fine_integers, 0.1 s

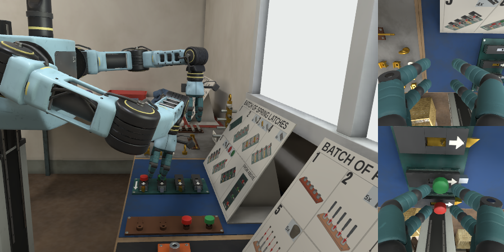R 374 -13 57, -24 -1 -97, 4 -100 0, 29, tips 18 -22 131, 19 22 132, -19 22 131, -19 -22 131. L 507 197 189, 0 -1 -100, 0 -100 1, 30, tips 19 23 131, 19 -23 131, -19 -23 131, -19 23 131. Base. Camera 371 -888 419, 11 97 -24, 99 -10 4
37408,-1337,5667,31154,593,-3779,2855,1849,-2239,13099,1857,2236,13159,-1857,2170,13105,-1857,-2183,13066,50659,19701,18921,31361,54,37,2964,1854,2304,13098,1857,-2280,13088,-1857,-2309,13107,-1857,2290,13085,0,0,0

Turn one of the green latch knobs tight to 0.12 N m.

37751,-2340,5719,28553,10443,-3491,2818,1849,-2243,13096,1857,2227,13164,-1857,2170,13110,-1857,-2129,13060,50655,19707,18921,31362,54,34,2988,1854,2380,13131,1857,-2288,13082,-1857,-2352,13115,-1857,2294,13080,-12,1,-1
